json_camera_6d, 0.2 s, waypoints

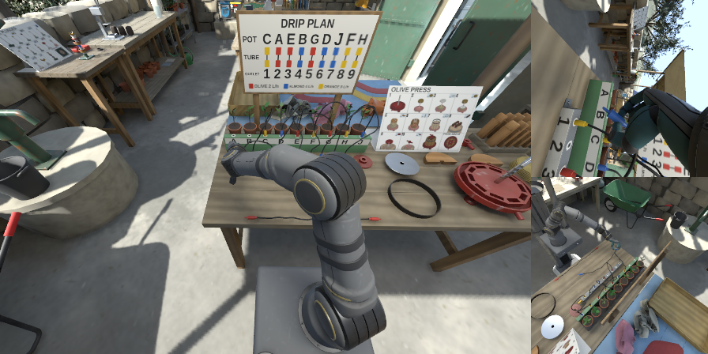R -86 -104 745, 44 -4 90, -70 -64 32, 1, tips 14 29 89, 16 47 91, 5 38 53. Base. Head 1 50. Camera 1491, 0 -64 -77
{"arm": {"position": [-0.086, -0.104, 0.745], "rotation": [-0.559, 0.769, 0.311, -0.701, -0.638, 0.318], "gripper": 0.001, "thumb": [0.014, 0.029, 0.089], "index": [0.016, 0.047, 0.091], "middle": [0.005, 0.038, 0.053]}, "base": [0.000, 0.000, 0.000], "head": [0.019, 0.874]}

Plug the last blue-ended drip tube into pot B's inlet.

{"arm": {"position": [-0.092, -0.141, 0.771], "rotation": [-0.322, 0.820, 0.474, -0.770, -0.518, 0.372], "gripper": 0.000, "thumb": [0.016, 0.043, 0.081], "index": [0.018, 0.034, 0.081], "middle": [0.005, 0.038, 0.053]}, "base": [0.000, 0.000, 0.000], "head": [0.019, 0.873]}
